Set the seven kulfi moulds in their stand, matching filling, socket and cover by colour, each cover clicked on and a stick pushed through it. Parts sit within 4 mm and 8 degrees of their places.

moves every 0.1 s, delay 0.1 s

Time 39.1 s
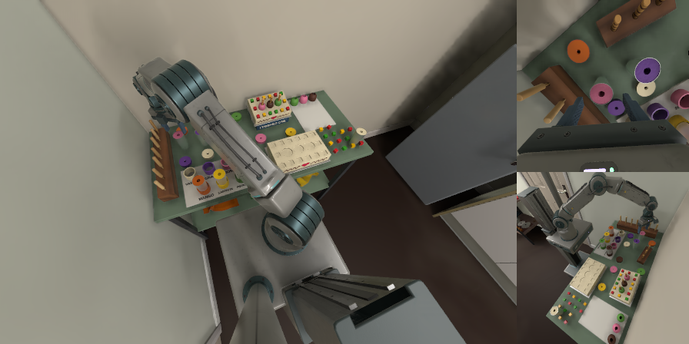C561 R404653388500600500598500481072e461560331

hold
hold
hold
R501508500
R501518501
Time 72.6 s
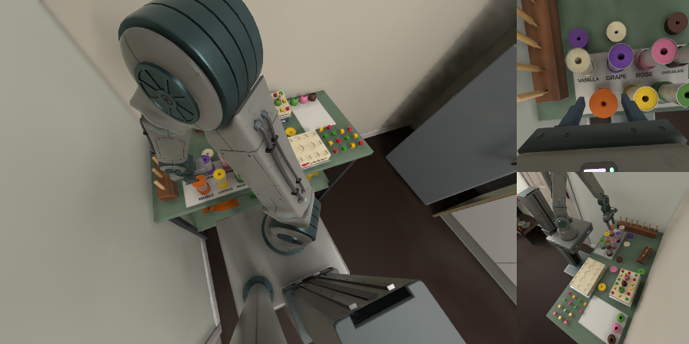C561 R438653329491596526595500533067e486523292

hold
hold
hold
hold
R500505500
R500510500
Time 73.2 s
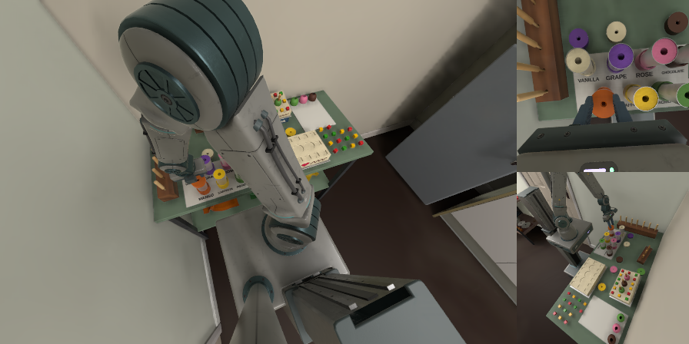C561 R438653329491596526595500533036e486523292

R500513501
R500514502
R500514502
R500515502500500499500
hold
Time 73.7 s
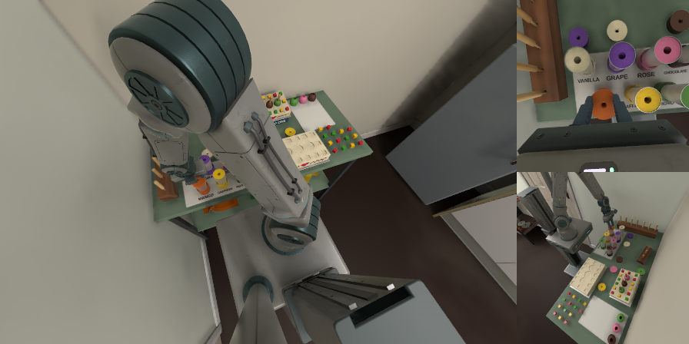C561 R437655330490596526595501533036e483524293

hold
R500504501
R502494503499500499538
R512483511499500499500
R525476519498500500500
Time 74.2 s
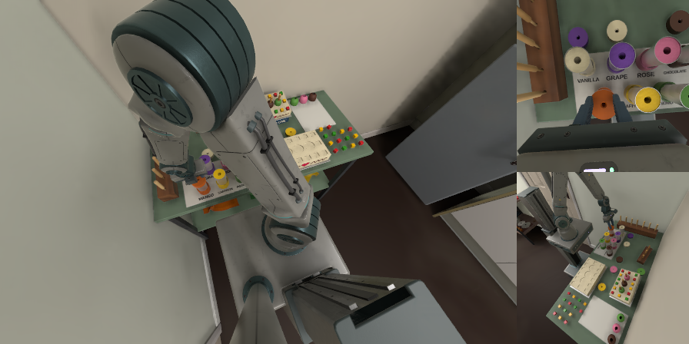C561 R438654330491596526595500532044e486523292

R536482526497500500500
R541492531497500499500
R543499534497500498500
R544503534497500499500
R544504534497500499500
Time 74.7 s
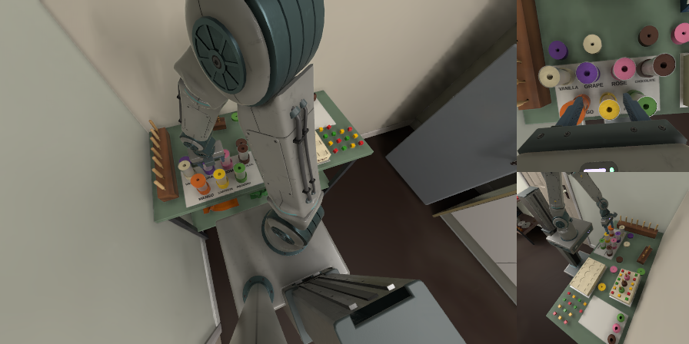C561 R456647344493597521595500532074e500519298

R544505534497500499500
R544505534497500498500
R545506534497500498500
R544506534497500499500
R544505535498500499500
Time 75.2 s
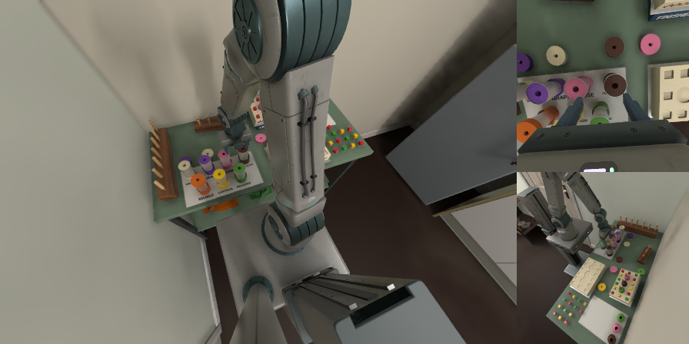C561 R479650362495599516595500532074e508520308

R544505534497500499500
R544505534497500499500
R544505534497500499500
R544505534498500498500
R544505534498500498500
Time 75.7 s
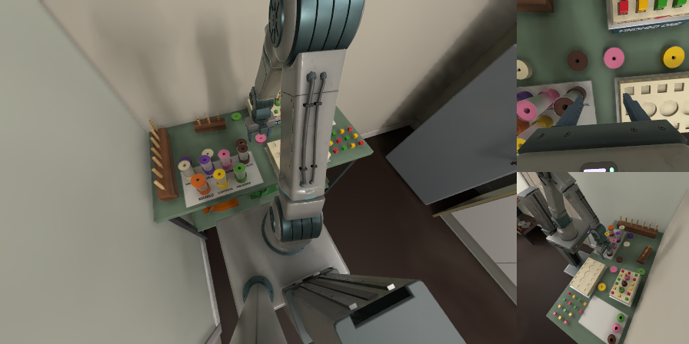C561 R503653380496599510595501532074e518525322

R544506534497500499500e523515525
R545507534497500499500e524517526
R544509534497500499500e522519526
R542512533497500498500e520522527
R541517532e519526528
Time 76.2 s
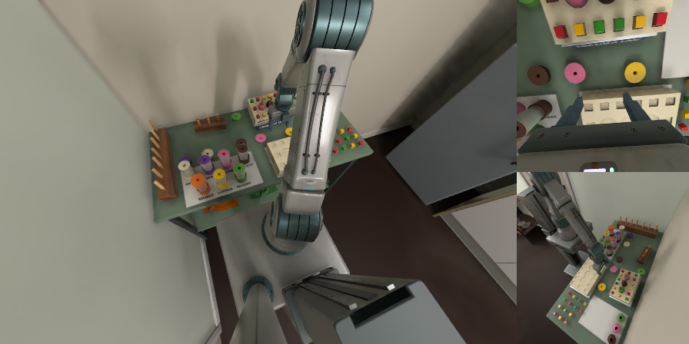C561 R526656398498600505595501532074e529533335

R536525527498500499500
R528531521498500499500
R516528513498500499500
R507520506
R502509501
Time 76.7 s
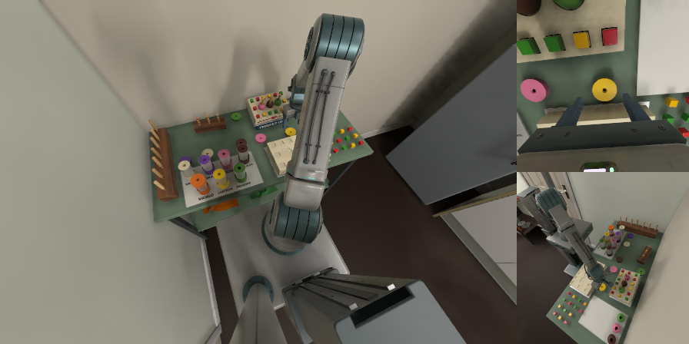C561 R543669411500600500595500533074e538547349

R500503500
hold
hold
hold
R500507499
R500515499
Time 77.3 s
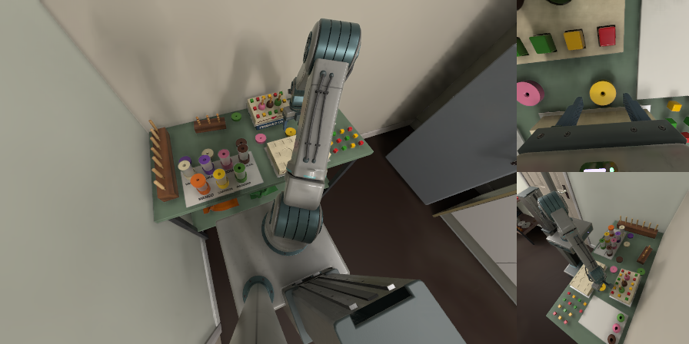C561 R543671412500600500595500533074e538549351

R500521500
R500521501
R499516500
R499510499
R500505500
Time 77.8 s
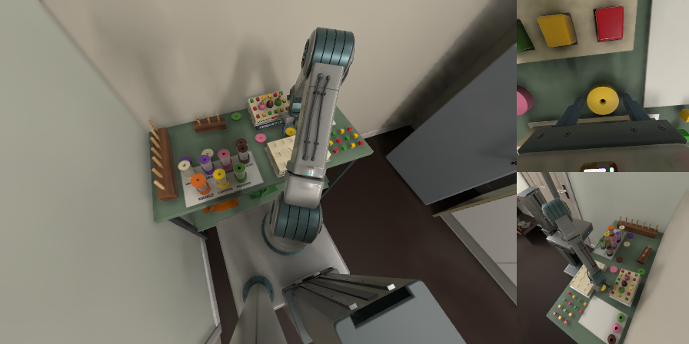C561 R543680411500600500595500532074e538554355

hold
hold
R500500499500500500476
hold
R500500500
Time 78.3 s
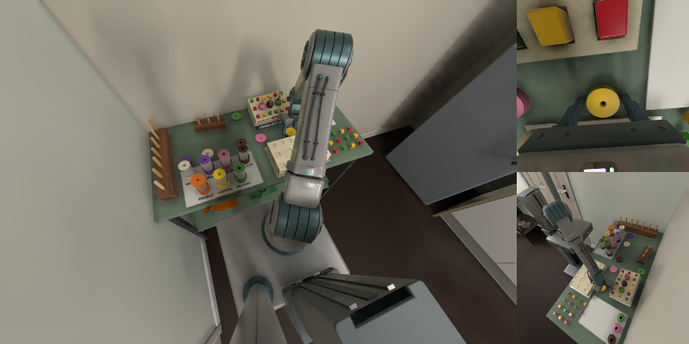C561 R543682411500600500595500532057e539555355

hold
hold
R500500500500500500490
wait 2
R500489500500499500500
R498476499499498500500
R493462494499495499500
R486455488498493499500
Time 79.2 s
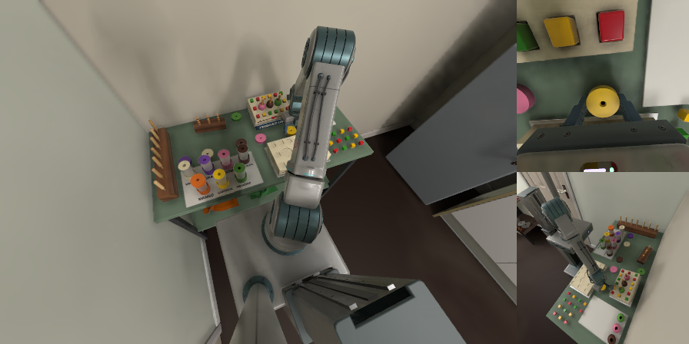C561 R543677411500600500594500534056e538552353

R476456481498491500500
R467463475498491500500
R461474471498491500500
R457482468497491500500
R456488466497491500500
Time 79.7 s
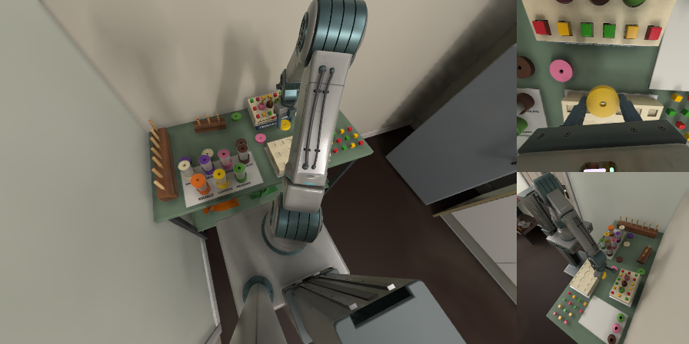C561 R529657401501600497588500548056e531537340

R456492466498491500500
R455494466498491500500
R455495466498491500500
R455495466498491500500
R455495465498491500500
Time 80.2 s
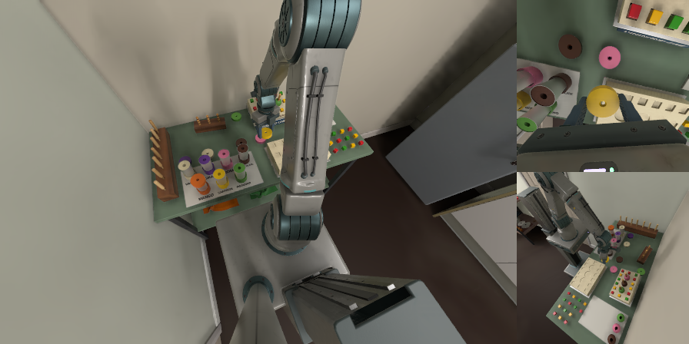C561 R506652383502600494579502562056e521529329

R455495465498491500500
R455495466498491500500
R455495466498491500500
R456495466497491500500
R455496466497491500500
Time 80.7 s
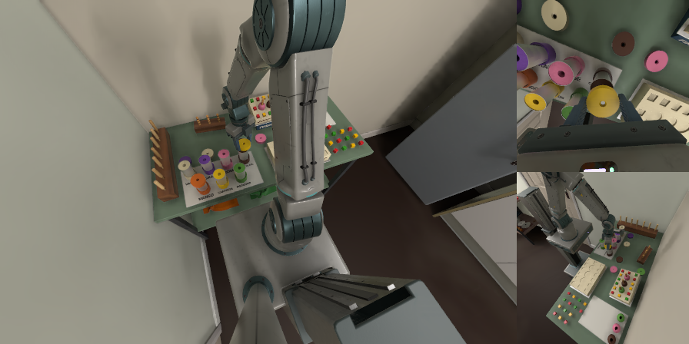C561 R482650364504600491567504574056e511525321

R455497466498491500500
R457499467498492500500
R461500470498492500500
R472504479499494500500
R483506487499496500500
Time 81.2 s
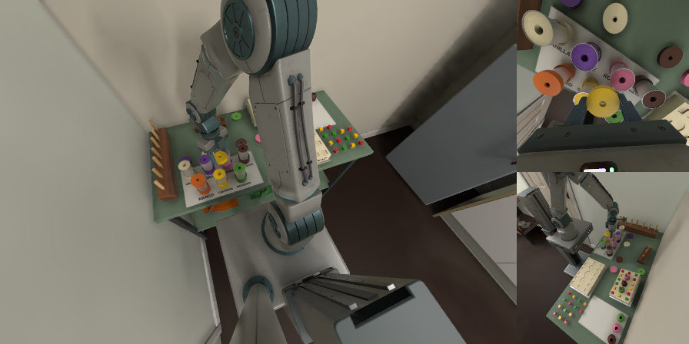C561 R459649347507599488555506583056e502525318

R492504494
hold
hold
hold
hold
R504505494
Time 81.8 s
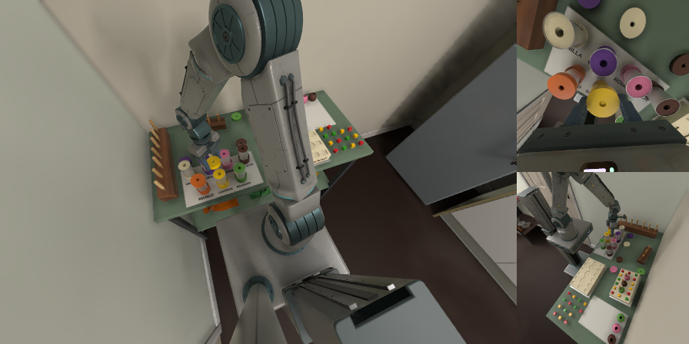C561 R454650343507599488552507585056e499527318

R508509487
R510512483
R510512482
R508509485
R506505490501500501500
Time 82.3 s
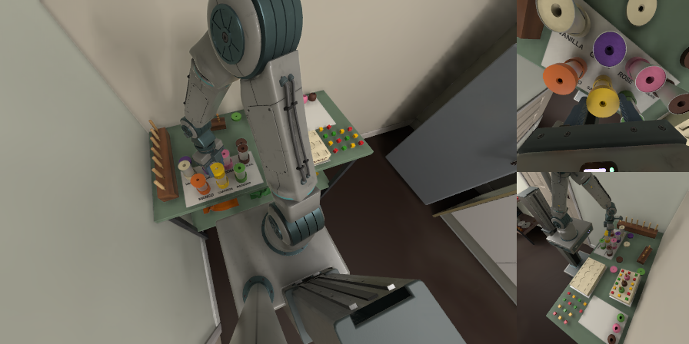C561 R458655337507599488552507585056e499526317

R504503495507500504500
R501504499512500506500
R499504500509500505500
R499505501
R499506502
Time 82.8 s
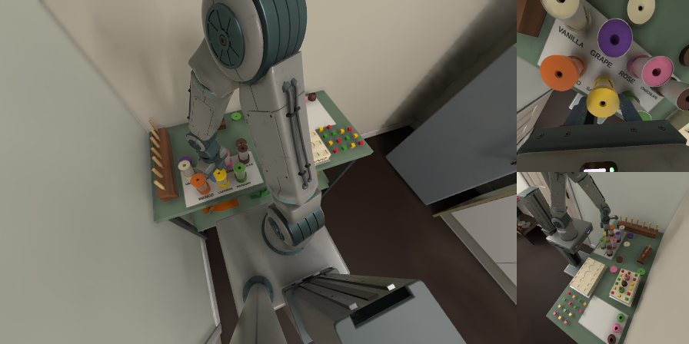C561 R459657334501600499551500586056e499524312

R499505501500500500511
hold
hold
hold
R501497500
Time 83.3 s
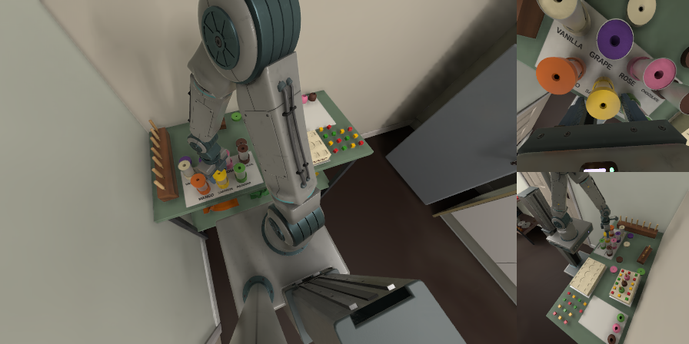C561 R459659334500600500552500586067e498525313

R500489500
R500481500
R500484500
R501493500
R500499500
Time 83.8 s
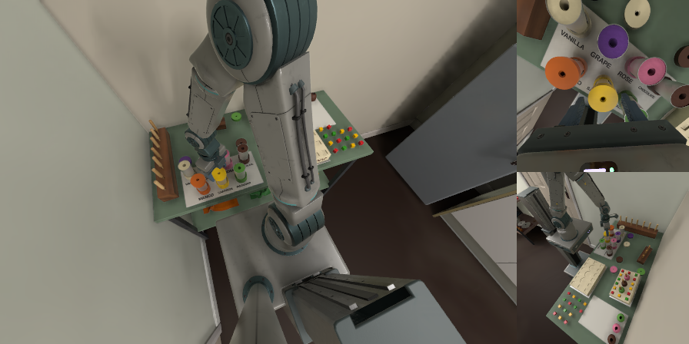C561 R459654335500600500552500586067e501522309

hold
R500500500500500500469
hold
R500500500
hold
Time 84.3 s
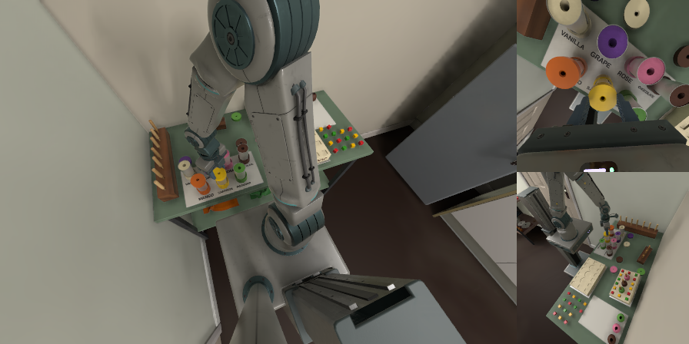C561 R459653335500600500552500586037e501522309

R500501500
R500505500
R500509500
R500513500
R501515500
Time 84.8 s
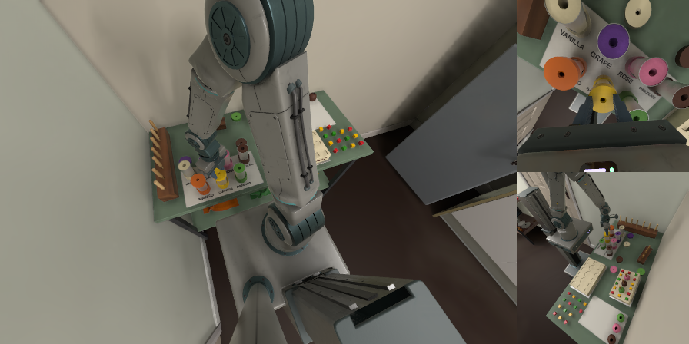C561 R459655335500600500552500586036e500523310

R501516500
hold
hold
R500506500
R501495502500501499538
R505484514500505500500
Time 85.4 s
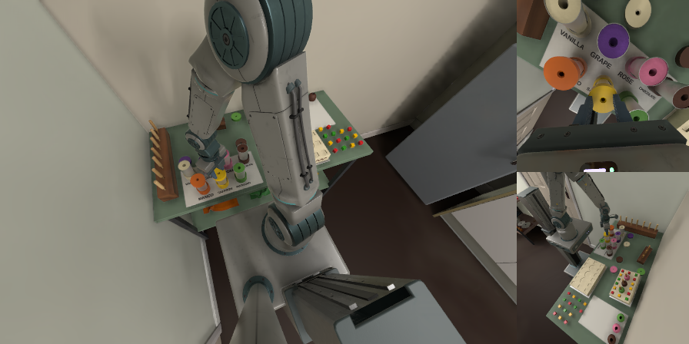C561 R459655335500600500552500586036e500523311

R510477528500510500500
R514484542500514500500
R515495551500515500500
R517502555500516500500
R518506555500516500500e504512531
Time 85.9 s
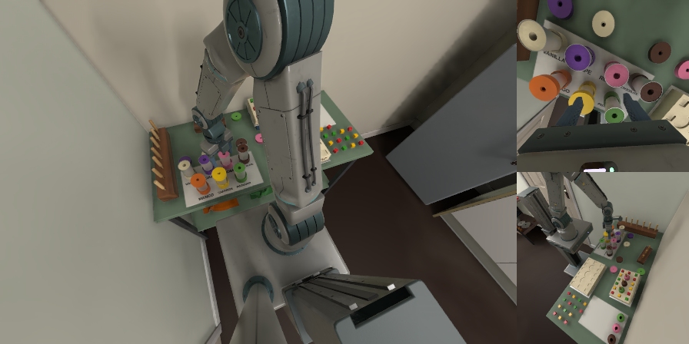C561 R464648351500600500566500575074e505522312

R517509554501516500500
R517513553501515500500
R516519551501515500500
R515525547500515500500
R512533539500515500500
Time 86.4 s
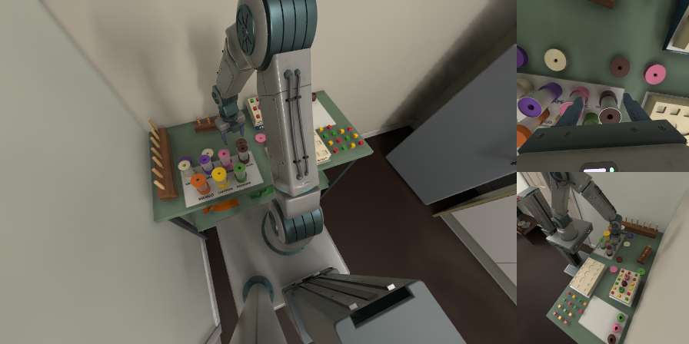C561 R473654379500600500585500553074e506531330

R509538528501514500500
R505533515501511500500
R502522506501507500500
R500511501
hold
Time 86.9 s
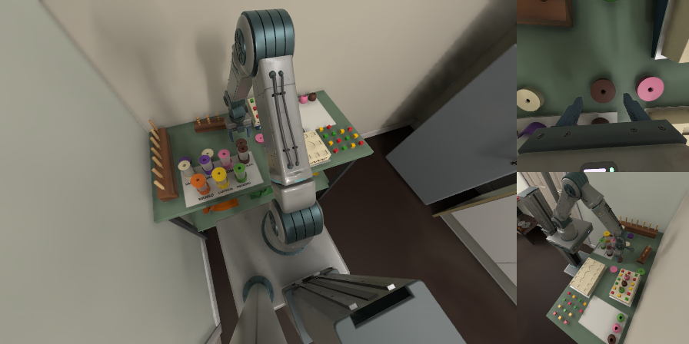C561 R477671392500600500594500533074e503543343

hold
hold
hold
R500507500
R500515500
R500521500
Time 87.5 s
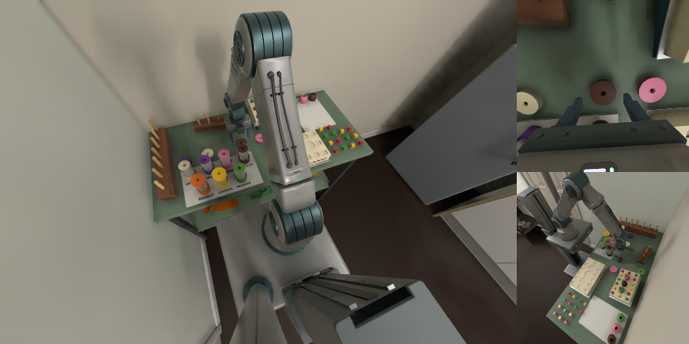C561 R477672392500600500595500533074e502544345

R500520501
R500516500
R500510500
R500505500
hold
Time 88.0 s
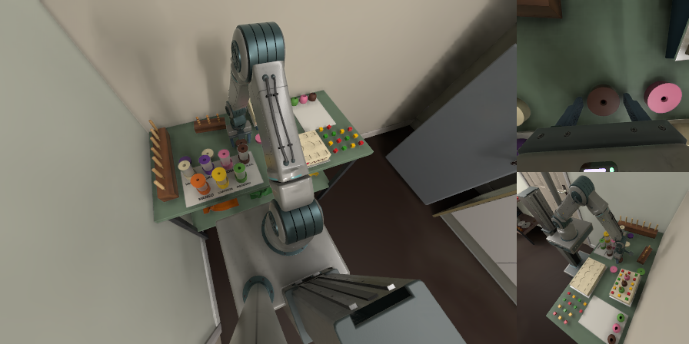C561 R477681392500600500595500533074e500550349

hold
R500500500500500500475
hold
hold
hold
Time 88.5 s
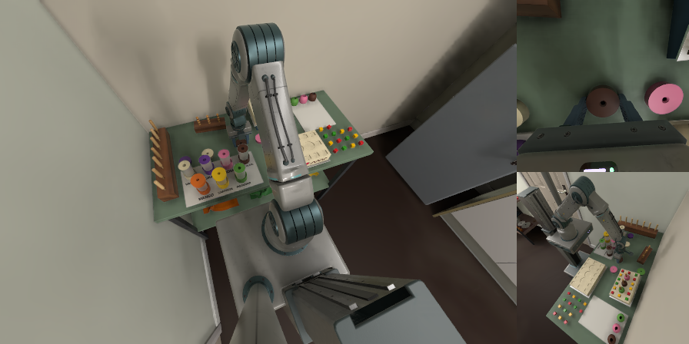C561 R477682392500600500595500533056e500550349

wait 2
R500491500500500500490
R501481499499500500500
R501466497497500499500
R501457494495500499500
R502452489494500499500
